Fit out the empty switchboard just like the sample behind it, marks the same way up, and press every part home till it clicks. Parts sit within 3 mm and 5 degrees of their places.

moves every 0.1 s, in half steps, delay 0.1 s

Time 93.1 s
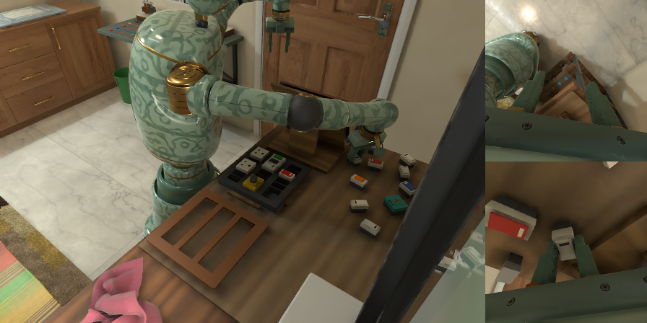C540 R593678466491597524406500467024e535605422 L534628584500600501600500496057e489585639

R497482497
R496464490
R488448473506498500500
R479436451510496502500
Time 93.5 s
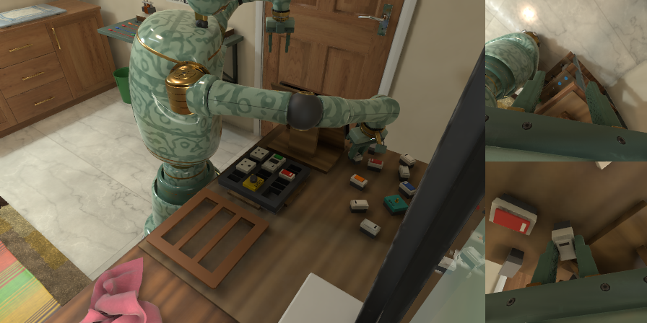C540 R592673465491597524406500466024e535602421 L534628584500600501600500496057e489585639

R466426434513494505500
R453418429511490506500
R437414441507488505500
R424412459503486503500
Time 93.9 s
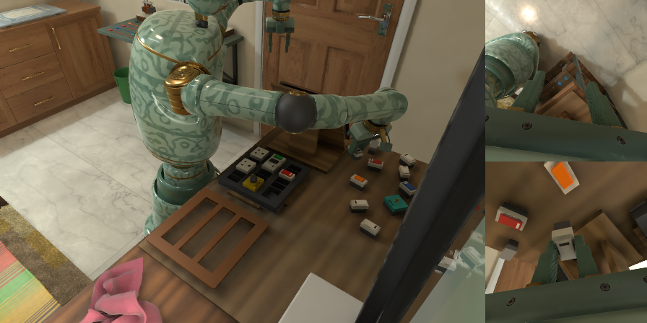C540 R585658451488594531408501462024e528595406 L534628584500600501600500496057e489585639

R415412473499482501500
R409418481496480501500e442446452
R399426482496478501500
R392442483496474498500
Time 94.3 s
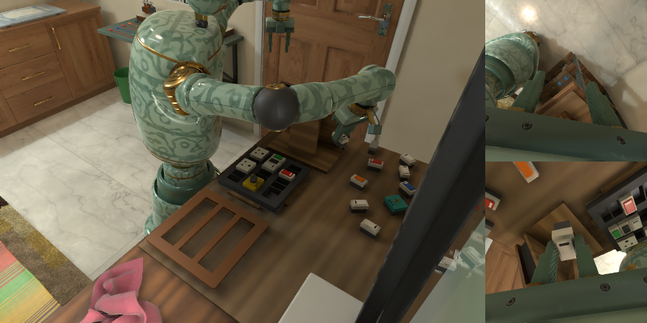C540 R567640446485595529413501451024e516584393 L534628584500600501600500496057e489585640

R390482490494466500500
R397526500490462501500
R422570515490464501500
R451598524493468501500
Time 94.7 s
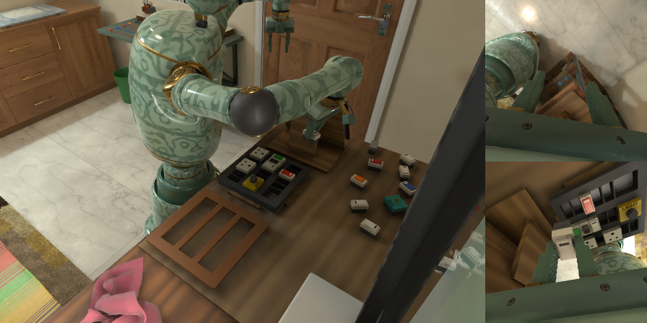C540 R546639445481596520427499431024e504581385 L534628584500600501600500496057e489585640

R472604529497476500500
R483594526502482496500
R489572518503490494500e515528505
R494554511503494497500e512516508
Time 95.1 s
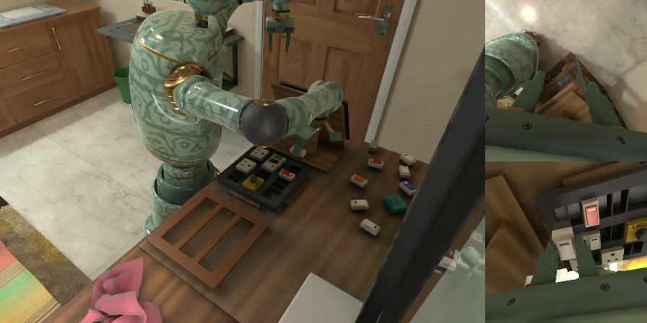C540 R540660450478596515440499420024e509589386 L534628584500600501600500496057e489585639

R500538506501498499500e507516502
R500524503e504510502
R499514499
hold
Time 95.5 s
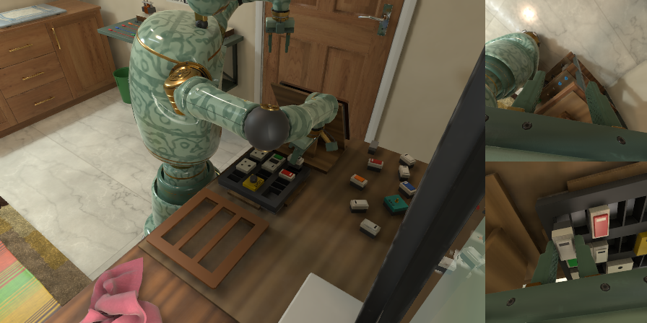C540 R540668451479597515441500419024e511592387 L534628584500600501600500496057e489586639

hold
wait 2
R500502500
R500506500500498503500
R500508500
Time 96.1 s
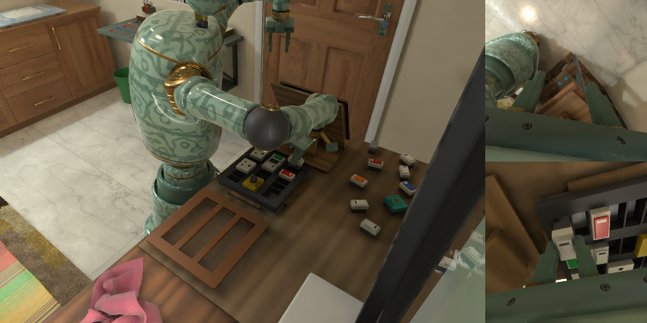C540 R540668451479597515441500419024e511592387 L534628584500600501600500496057e489585640

R500508500500500500500
R500510500
R500510500
R500510500
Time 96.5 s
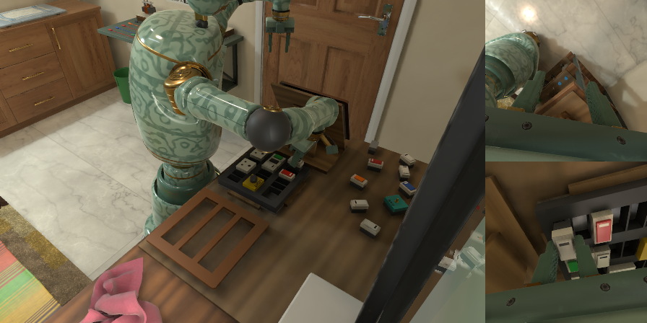C540 R540670451478596515441499419024e512593387 L534628584500600501600500496057e489585640

R500510500
R497510500
R497512500
R499516499
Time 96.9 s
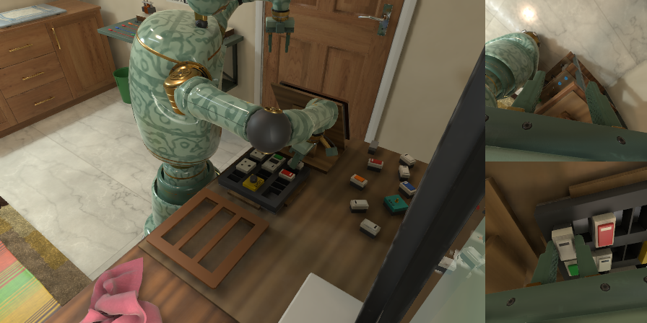C540 R540672451478596515441499419024e512594388 L534628584500600501600500496057e489585639

R500514500
R500514500
R500516500
R499520499
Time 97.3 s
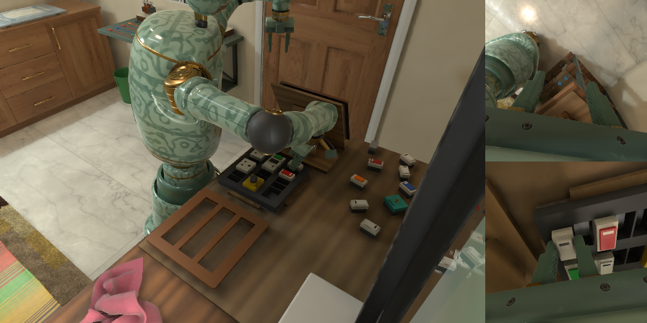C540 R540674451478596515441499419024e512595388 L534628584500600501600500496057e489585639

R499518499
R499522499
hold
R501500499
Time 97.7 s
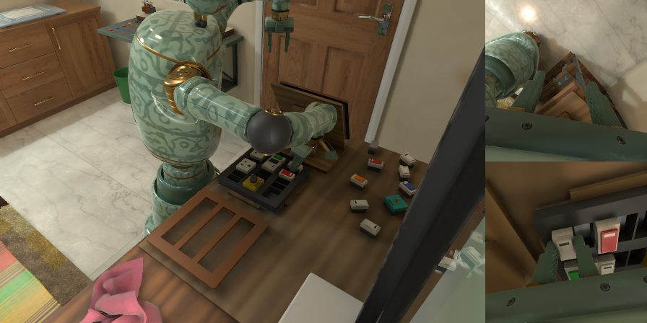C540 R540675451478596515441499419024e513596388 L534628584500600501600500496057e489585639

hold
hold
hold
hold
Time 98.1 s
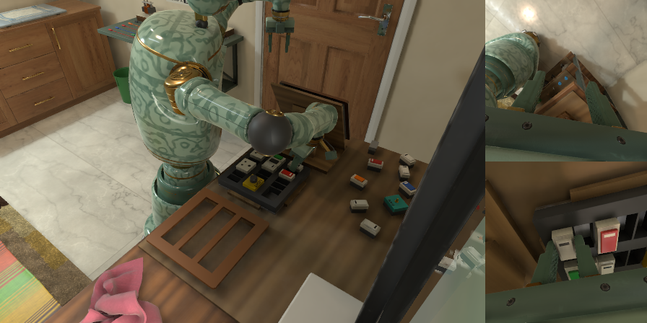C540 R540675451478596515442499419024e513596388 L534628584500600501600500496057e489585640

hold
R500500500500500500500
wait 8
R500500500500500500533
hold
hold
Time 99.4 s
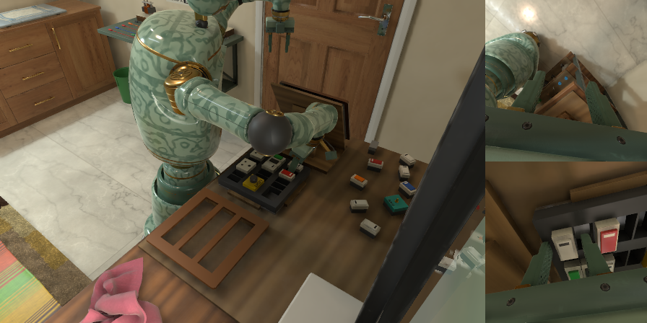C540 R540675451478596515441499419055e513596388 L534628584500600501600500496057e489585640

hold
R499490501
R499474501
R512460489497510497500
R532454467495526494500
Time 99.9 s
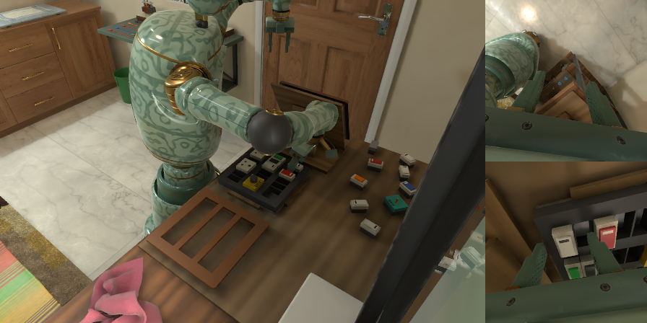C540 R540673451478596515441499419057e512595388 L534628584500600501600500496057e489585640

R554460447493538493500
R569476433492542491500
R576490429490544493500
R579496427489544491500
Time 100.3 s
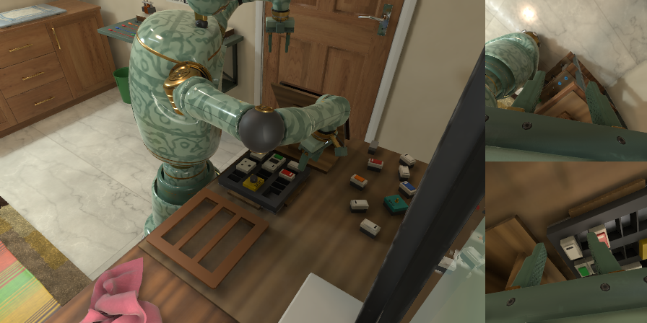C540 R550665442486598515424499435057e508592385 L534628584500600501600500496057e489585639

R578498428488544492500
R578502428487544495500
R578506428487544495500
R576510429487542495500
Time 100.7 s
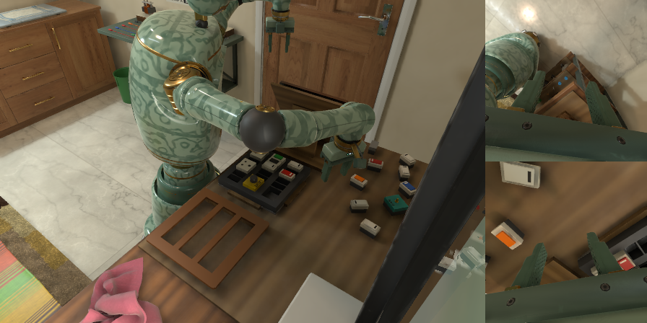C540 R567665426495599510407499463057e509592385 L534628584500600501600500496057e489585639

R563516439487542495500
R548520455486540497500
R531524472489530497500
R515522486493516498500
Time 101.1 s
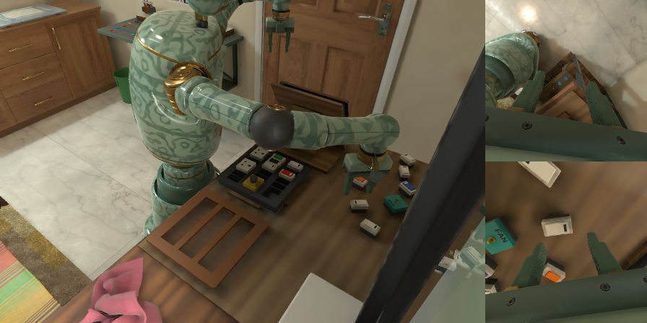C540 R580668413499600502400499493057e515594390 L534628584500600501600500496057e489585640

R504516496
R501508499
hold
hold
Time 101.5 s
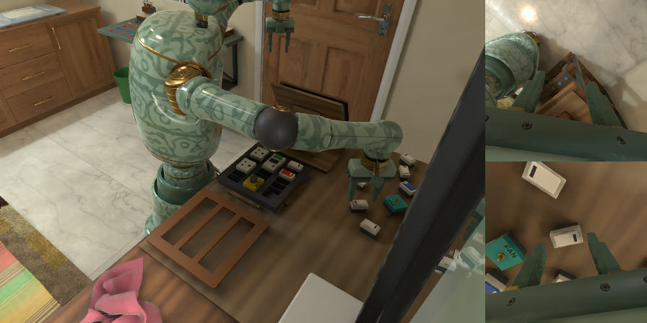C540 R583671411499600499400499500057e516596392 L534628584500600501600500496057e489585639

hold
R497512500501498499500
R496524501
R496530501
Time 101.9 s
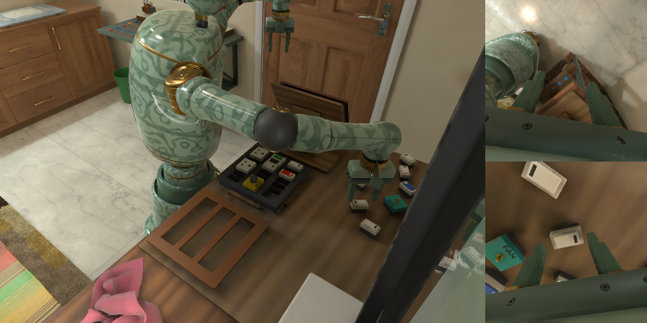C540 R582673411500600500400500499057e516596391 L534628584500600501600500496057e489585639

R499526501
R500518500
R500510500
R500504500
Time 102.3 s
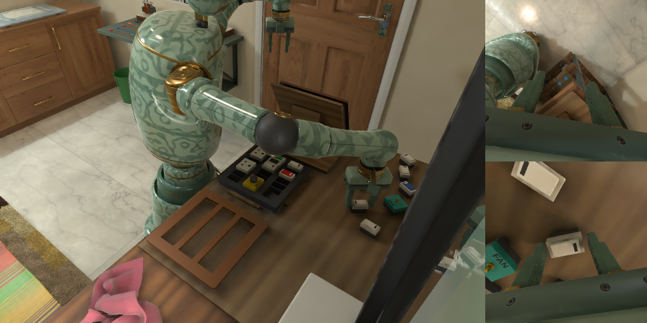C540 R582678412500600500400500499057e517599392 L534628584500600501600500496057e489585640

hold
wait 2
R500498500500500500460
R500498500500500500460
R497498500500500500460
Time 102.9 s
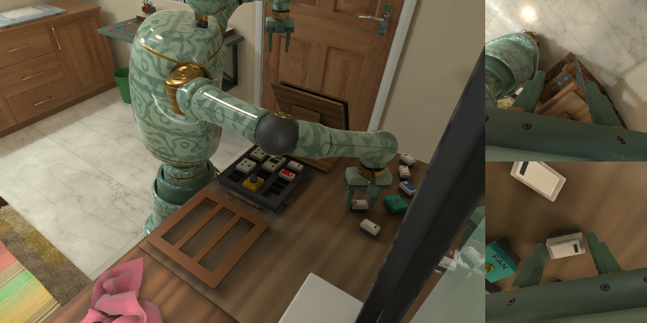C540 R582678412500600500400500499045e517599392 L534628584500600501600500496057e489585640

R497500500500500500490
R500490500500500500490
R500474503500500500490
R496458504500512500500e494472497
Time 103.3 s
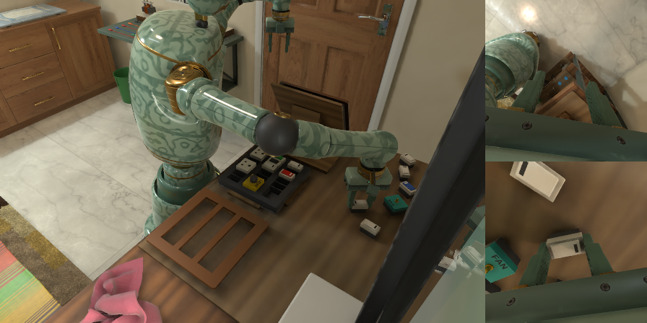C540 R582678412500600500400500499045e517599392 L534628584500600501600500496057e489585640

R490448507500532500500
R483446511500560500500
R475452517500586500500
R469458523501600501500
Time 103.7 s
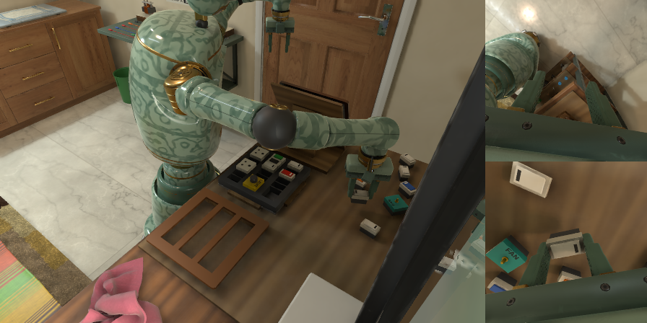C540 R581668413500600500403500522045e514593390 L534628584500600501600500496057e489585640

R462466527501604501500
R458474531501606501500
R456478532501608501500
R455484531501606501500
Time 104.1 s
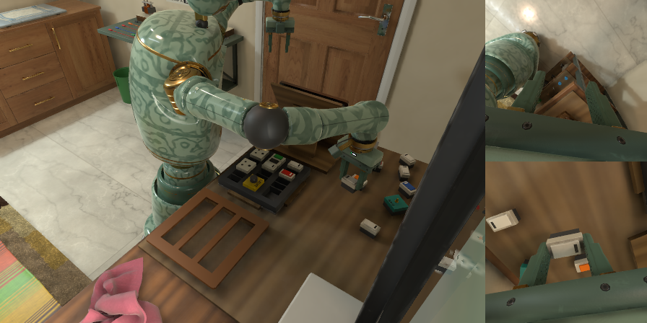C540 R573661419501600499444501583045e510591386 L534628584500600501600500496057e489585639

R453488532500606503500
R453492532500606503500e485498489
R453496535501606501500
R453498535500608500500
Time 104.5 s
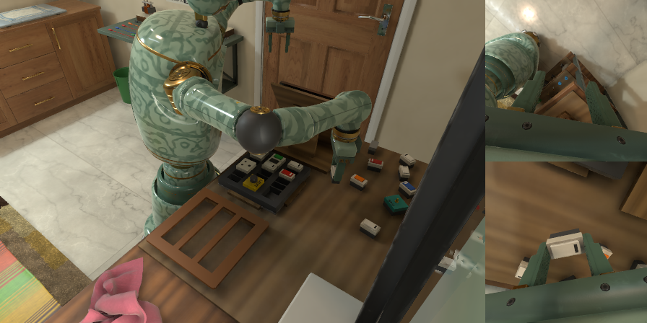C540 R564658425500600499518501598045e506591384 L534628584500600501600500496057e489585639

R452500533500606500500
R453500532501606501500
R452502533501608501500
R453504535501606501500
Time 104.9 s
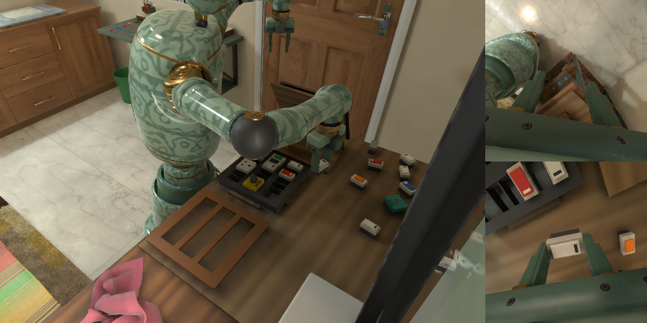C540 R554658433500600499582500557045e504594381 L534628584500600501600500496057e489585639

R453504535501606501500e500510500
R453506532501602501500
R453510532500596500500
R458518531501580501500
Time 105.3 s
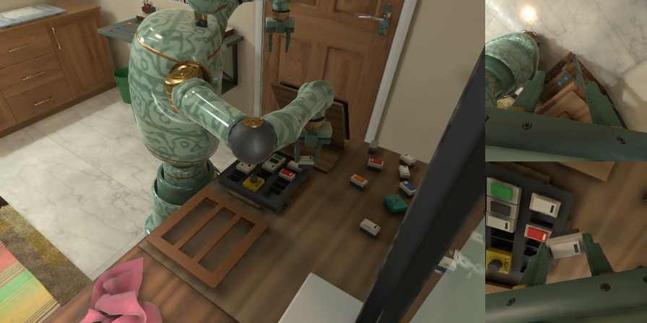C540 R544659440500600500599500484045e503597381 L534628584500600501600500496057e489585639

R462526527501560501500
R472528520501536501500
R487524509500516500500
R494516503
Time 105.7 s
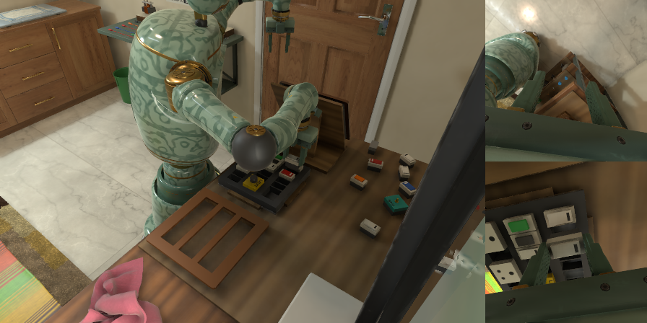C540 R537664446500600500582500442045e504602381 L534628584500600501600500496057e489585640

hold
R500502500
hold
hold
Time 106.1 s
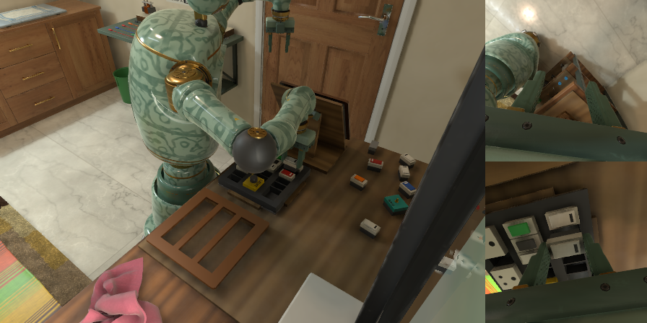C540 R536666446500600500581500441045e505603382 L534628584500600501600500496057e489585639

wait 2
R500502500
R500508500
R500510500
R500510500
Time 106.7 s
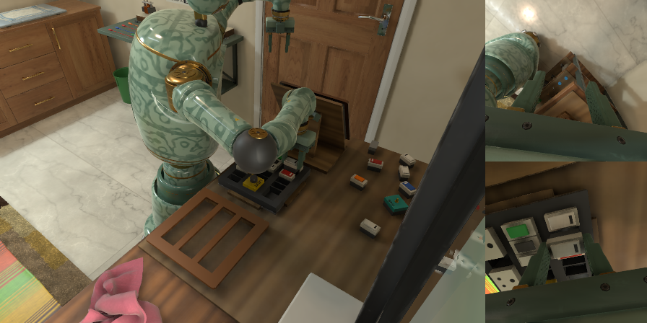C540 R536668446500600500581500441045e505603382 L534628584500600501600500496057e489585639

R500510500
R500510500
R500510500
R500512500
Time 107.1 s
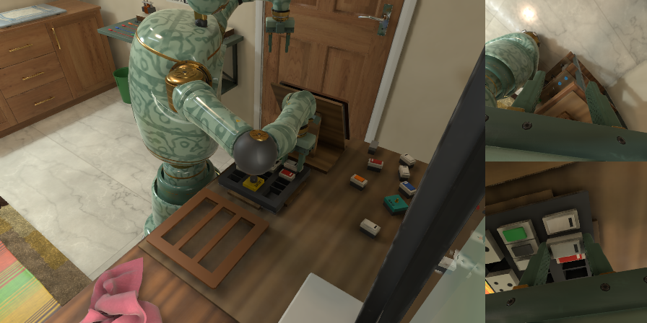C540 R537670446500600500581500441045e505604382 L534628584500600501600500496057e489585640

R497512500
R497510500
R500510500
R500512500
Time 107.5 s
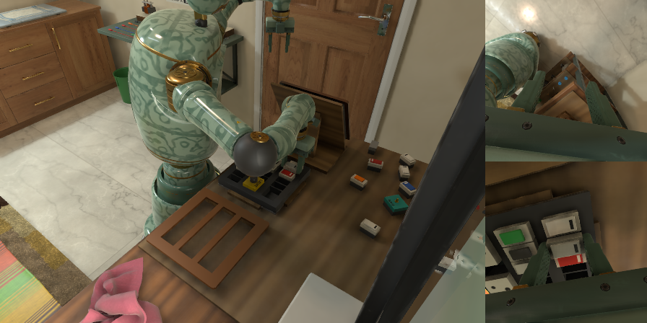C540 R536672446500600500581500441045e505605382 L534628584500600501600500496057e489585639

R500514500
R500514500
R500514500
R500516500e503502500
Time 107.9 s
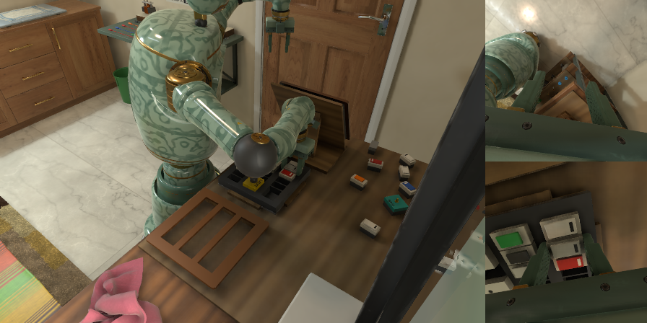C540 R537674446500600499581500441045e505606382 L534628584500600501600500496057e489585639

R500520500e503502500
R500518500
R500520500
R500524500
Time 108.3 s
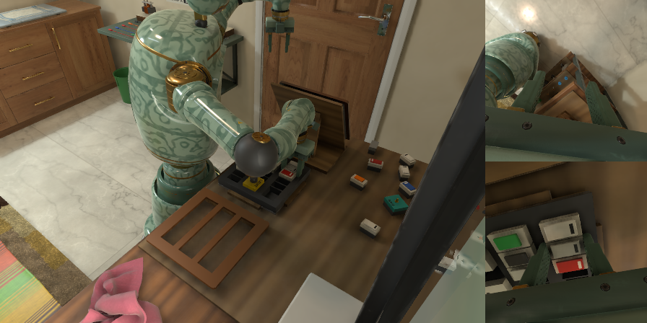C540 R537675446499600500581500441045e506606382 L534628584500600501600500496057e489585639

R501500499500500500500
hold
hold
hold
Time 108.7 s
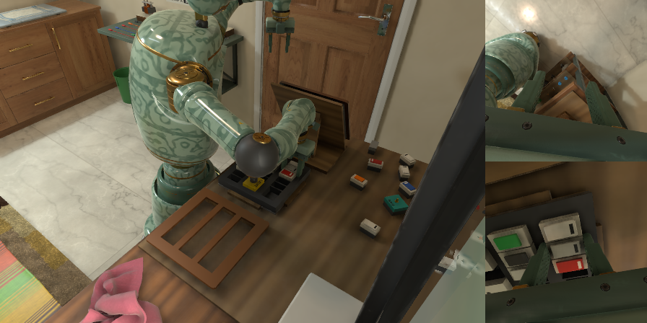C540 R537675446499600500581501441045e506606382 L534628584500600501600500496057e489585640

hold
hold
R500502500501500499512
hold
hold
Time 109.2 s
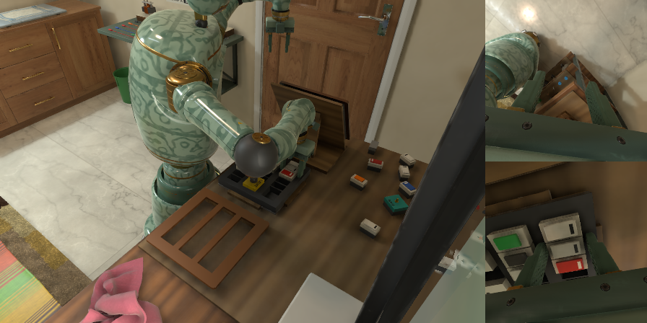C540 R537676446499600500581501441057e506606382 L534628584500600501600500496057e489585639

hold
R500498500
R499486501
R499468499
R513456482499502501500
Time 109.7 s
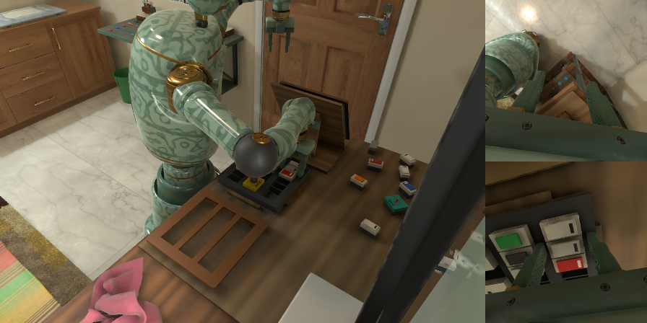C540 R537674446500600500581500441057e505606382 L534628584500600501600500496057e489585640

R534452460499504501500
R555464438500504500500
R567478422500506500500
R574488415500506500500
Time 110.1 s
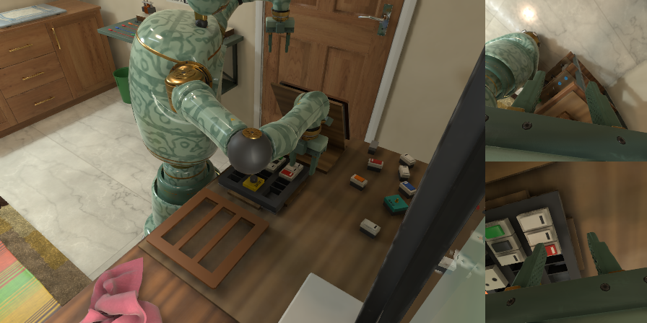C540 R545665436499600500579501439057e502602380 L534628584500600501600500496057e489585639

R576494414499506499500
R576498414499504499500
R577500412499504499500e512492508
R577502412499506499500e521492514
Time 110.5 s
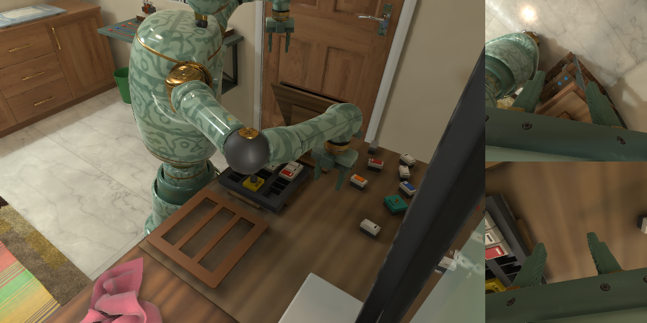C540 R561664418498600500577501436057e501601379 L534628584500600501600500496057e489585640

R576502414497506497500
R573506417497506497500
R568512421499506499500
R555518436499506499500
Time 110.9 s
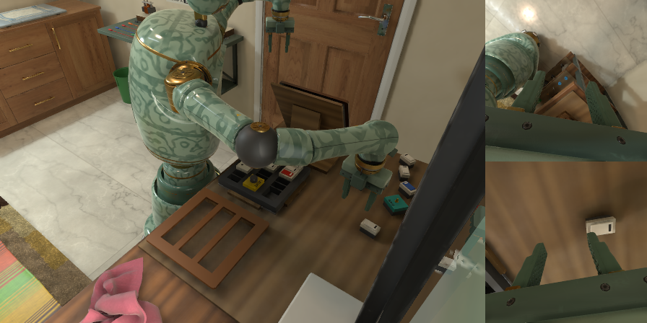C540 R576665400499600500574501433057e506600383 L534628584500600501600500496057e489585640

R543522452
R525522471497504497500
R510522488499506499500
R503516497
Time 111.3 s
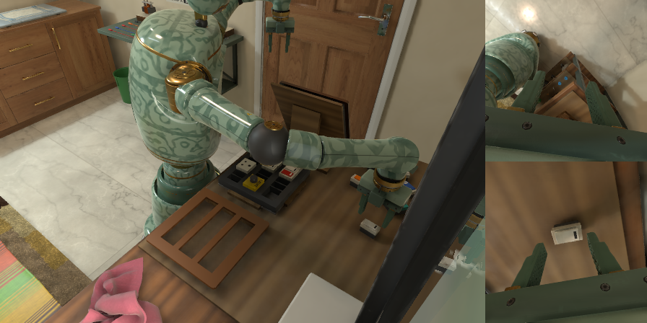C540 R584670391499600500572500430057e513603388 L534628584500600501600500496057e489585639

hold
R500500500499500499500
hold
hold
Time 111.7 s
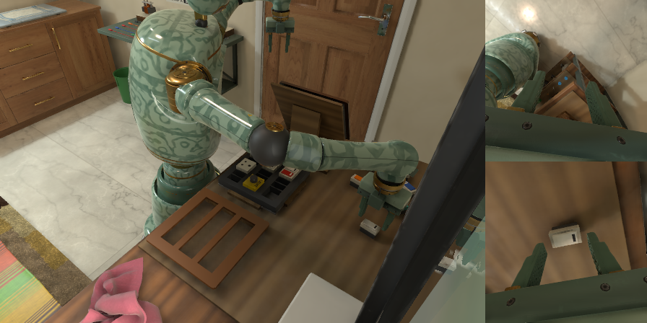C540 R584671391500600500571500429057e513604388 L534628584500600501600500496057e489585639

R500508500
R500520503
R500528503
R499528501
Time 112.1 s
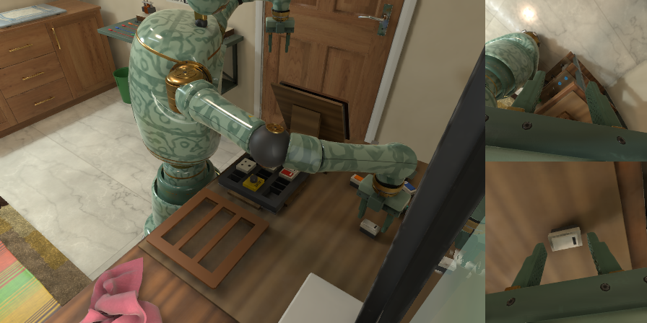C540 R584674391500600499571500429057e513605389 L534628584500600501600500496057e489585639

R500522500
R500514500
R500506500
hold
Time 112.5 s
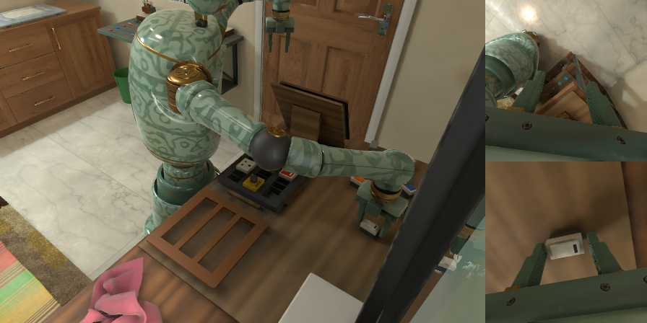C540 R584678391500600499571500429057e514607389 L534628584500600501600500496057e489585639

hold
R497498500499500499460
R497498500499500499460
R500498500500500500490
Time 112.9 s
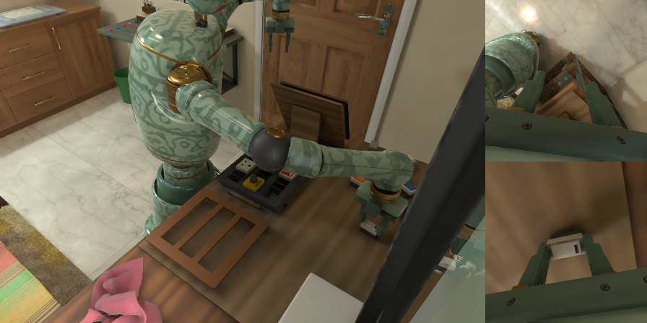C540 R584678391500600499571499429045e514607389 L534628584500600501600500496057e489585639

R500498500500500500490
R500498500500500500490
R500486500
R499470501
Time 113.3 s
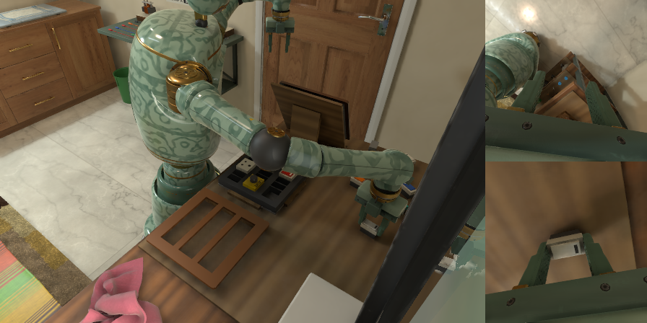C540 R584678391500600499571499429045e514607389 L534628584500600501600500496057e489585640

R488446508501498501500
R474426519501496501500
R450424538500496500500
R426436558500496500500
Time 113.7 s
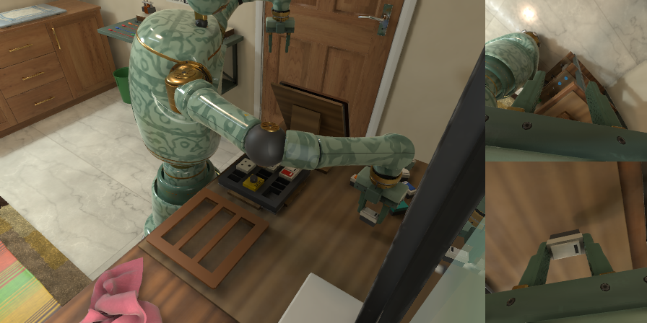C540 R581666394500600499572499431045e511602386 L535628584500600501600500496057e489585639

R409456570501494501500
R401474575503494503500
R399490577501494504500
R398496578
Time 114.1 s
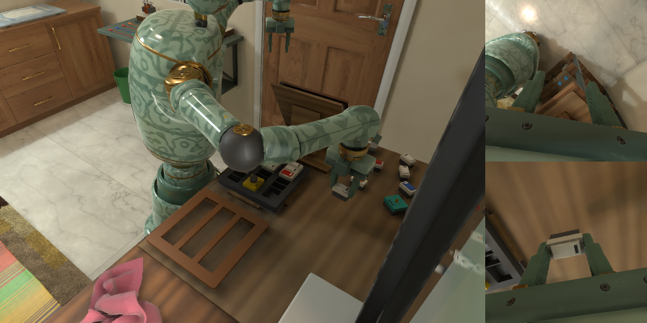C540 R563658409501600499575499433045e499598378 L534628584500600501600500496057e489585640

R399500580501496501500e467498485
R399504580501494501500
R405510574501494501500
R412516567501494501500
